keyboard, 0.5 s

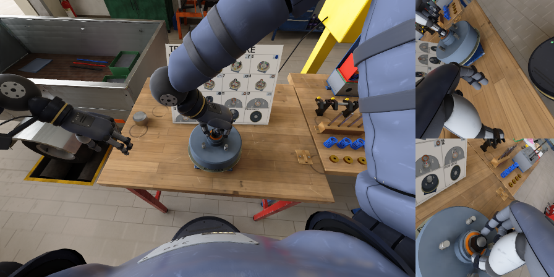R 26 386 285, 0 100 0, 98 0 22, 19, tips 15 23 124, 15 70 126, 6 43 72, -10 40 64, -21 39 57. L -290 405 234, 0 100 0, -100 0 4, 75, tips 15 -2 124, 24 -92 125, 6 -92 125, -10 -40 66, -21 -39 60. Base. Head -7 56. Camera 1393, 0 83 56, 100 0 0

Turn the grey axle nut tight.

R> f1 q60 x1 ring 0 0 2 little 0 0 3 L> x1
